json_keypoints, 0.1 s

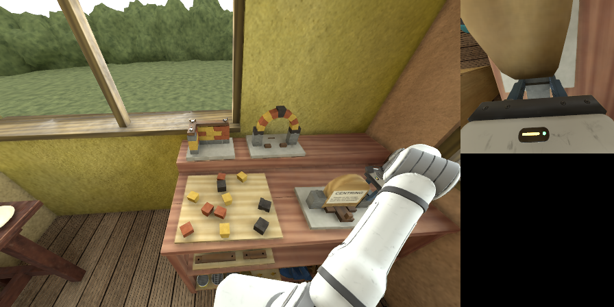R 571 -419 109, -2 16 -99, 99 16 0, 48. Base. Head 8 39. Camera 9 161 753, 77 10 -63, 13 -99 0
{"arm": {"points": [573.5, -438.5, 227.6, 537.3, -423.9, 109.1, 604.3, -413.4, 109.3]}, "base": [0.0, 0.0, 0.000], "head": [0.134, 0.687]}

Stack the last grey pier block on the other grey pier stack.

{"arm": {"points": [572.8, -438.5, 227.4, 528.1, -425.4, 108.9, 611.9, -412.3, 109.1]}, "base": [0.2, 0.0, 0.000]}
